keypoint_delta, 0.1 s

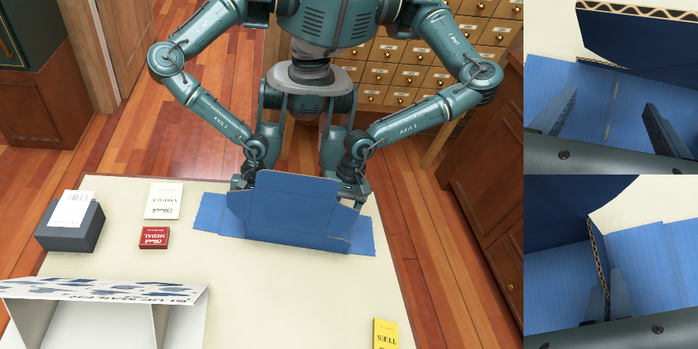R 26 791 554, -4 90 -43, -99 1 12, 2. L 250 723 520, -11 93 -36, -99 -7 13, 80. Base. Camera 809, 6 74 67, 100 -8 0

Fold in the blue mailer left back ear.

R498514501494500502503500501 L560503494484485488483499489 B500500500
